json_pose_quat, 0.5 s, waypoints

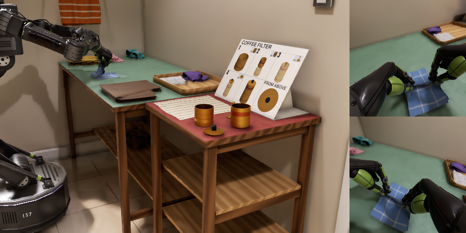R 543 18 864, -3 46 -89, 100 0 -3, 0, tips 13 39 125, 23 49 125, 4 49 126, -10 43 56, -22 42 51. L 550 99 862, -2 -45 -89, -100 -1 3, 0, tips 15 -41 126, 27 -50 126, 7 -52 127, -10 -43 56, -22 -42 51. Base. Camera -53 -2078 1243, 43 85 -31, 89 -46 -1
{"right": {"position": [0.543, 0.018, 0.864], "rotation": [0.178, -0.689, -0.686, -0.154], "gripper": 0.000, "thumb": [0.013, 0.039, 0.125], "index": [0.023, 0.049, 0.125], "middle": [0.004, 0.049, 0.126], "ring": [-0.010, 0.043, 0.056], "little": [-0.022, 0.042, 0.051]}, "left": {"position": [0.550, 0.099, 0.862], "rotation": [0.174, 0.693, -0.682, 0.156], "gripper": 0.000, "thumb": [0.015, -0.041, 0.126], "index": [0.027, -0.050, 0.126], "middle": [0.007, -0.052, 0.127], "ring": [-0.010, -0.043, 0.056], "little": [-0.022, -0.042, 0.051]}, "base": [0.000, 0.000, 0.000]}

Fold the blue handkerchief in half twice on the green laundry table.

{"right": {"position": [0.596, 0.018, 0.827], "rotation": [0.252, -0.700, -0.664, -0.081], "thumb": [0.016, 0.061, 0.117], "index": [0.020, 0.039, 0.121], "middle": [0.005, 0.039, 0.121], "ring": [-0.010, 0.043, 0.055], "little": [-0.021, 0.041, 0.052]}, "left": {"position": [0.603, 0.100, 0.826], "rotation": [0.246, 0.704, -0.661, 0.082], "thumb": [0.017, -0.065, 0.117], "index": [0.021, -0.039, 0.121], "middle": [0.005, -0.039, 0.120], "ring": [-0.011, -0.043, 0.056], "little": [-0.021, -0.042, 0.051]}}
